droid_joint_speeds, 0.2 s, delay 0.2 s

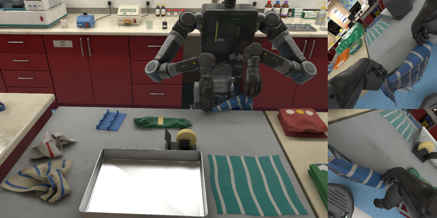R joints 38 33 -52 126 33 -103 59, 360 -113 825, -28 -2 -96, 96 7 -28, 58, tips 15 10 124, 21 83 126, 4 84 125, -13 84 121, -28 86 109. L joints 45 32 -67 140 18 -109 74, 335 84 867, 0 0 -100, -100 4 0, 0, tips 15 -52 120, 29 -52 124, 3 -58 125, -12 -51 122, -28 -53 109. Torso joints 277. Base. Camera 1604 -273 1520, -86 -5 -51, -5 100 0

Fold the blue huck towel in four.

[0.02, -0.01, 0.01, -0.06, 0.01, 0.03, -0.03, 0.37, 0.000, 0.000, 0.000, 0.000, 0.000, 0.000, 0.000, 0.000, 0.000, 0.000, 0.000, 0.000, 0.000, 0.000, 0.000, 0.00, 0.02, 0.02, -0.04, 0.02, 0.06, -0.03, 1.00, 0.000, 0.000, 0.000, 0.000, 0.000, 0.000, 0.000, 0.000, 0.000, 0.000, 0.000, 0.000, 0.000, 0.000, 0.000, 0.000, 0.000, 0.000, 0.00]
